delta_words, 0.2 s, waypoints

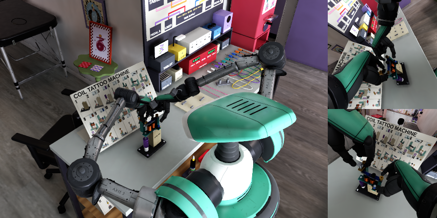R -32 887 991, -30 90 -31, -77 -4 64, 22, tips 15 21 124, 15 73 125, 6 43 73, -10 41 63, -22 39 57. L -80 840 935, 2 100 2, -39 3 -92, 10, tips 15 -29 125, 15 -64 126, 6 -44 74, -10 -40 66, -21 -39 59. Base. Camera 1950, 0 65 76, 100 0 0

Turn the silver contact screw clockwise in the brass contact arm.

R left 2 up 7 near 1 tipnear 1 ccw 3 tipright 1 close 1t500500500i500500500m500500502r500500501l500500502 L right 0 open 1t500500500i500500500m500500499r500500500l500500500 B500500500
